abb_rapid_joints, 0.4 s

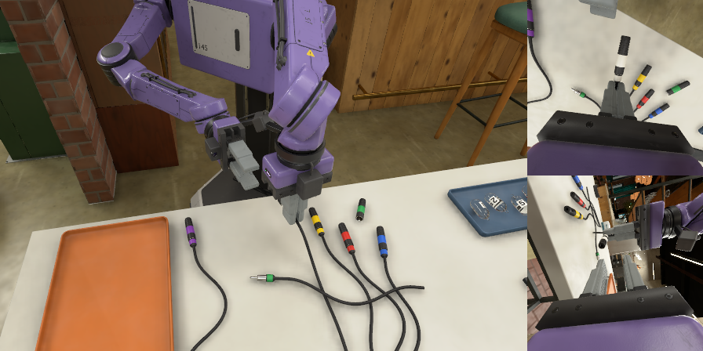R joints 73 -11 90 76 -26 34 -8, 494 345 78, 53 85 0, 0 0 100, 32. L joints 145 4 -30 82 36 -78 46, 523 452 67, -1 0 -100, -85 53 1, 4. Torso joints 603. Camera 898 625 524, -63 -39 -67, -54 84 1
T_ROB_R: MoveAbsJ [73.5,-10.7,90.4,76.3,-26.0,33.8,-7.6], vmax, fine, tool0;
T_ROB_R: g_MoveTo 31.5;
T_ROB_L: MoveAbsJ [144.7,4.5,-29.9,82.0,36.5,-77.6,46.2], vmax, fine, tool0;
T_ROB_L: g_MoveTo 4.2;
Set_torso [603.3];

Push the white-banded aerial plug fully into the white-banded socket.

T_ROB_R: MoveAbsJ [73.9,-9.1,92.5,73.2,-24.0,30.0,-8.0], vmax, fine, tool0;
T_ROB_L: MoveAbsJ [139.9,6.8,-29.5,83.0,34.5,-69.4,40.0], vmax, fine, tool0;
T_ROB_L: g_MoveTo 0.1;
